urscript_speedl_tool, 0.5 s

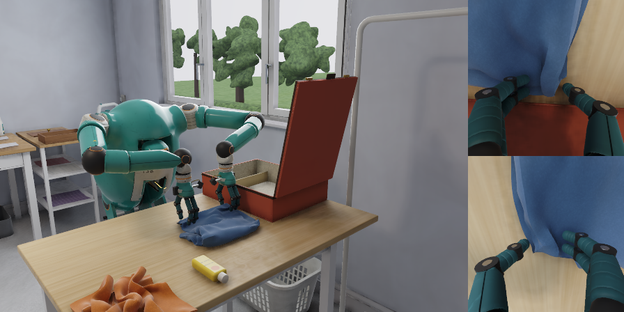R -190 592 1375, 2 100 -3, 66 -4 -75, 52, tips 0 -35 146, 12 34 147, -12 34 147. L -34 593 1507, 3 100 -3, -66 4 75, 52, tips 0 35 145, 12 -34 147, -12 -34 146. Base. Camera 624, 0 25 97, 100 1 0

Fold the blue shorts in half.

speedl(in_tool([-0.002, -0.005, 0.014, 0.00, 0.00, 0.00]), a=5) # right
rq_move(155) # right
set_thumb([0.000, 0.005, 0.000]) # right
set_index([0.000, -0.005, 0.000]) # right
set_middle([0.000, -0.005, 0.000]) # right
speedl(in_tool([0.000, 0.005, 0.015, 0.00, 0.00, 0.00]), a=5) # left
rq_move(154) # left
set_thumb([0.000, -0.005, 0.000]) # left
set_index([0.000, 0.006, 0.001]) # left
set_middle([0.000, 0.005, 0.000]) # left
set_base([0.000, 0.000, 0.000])
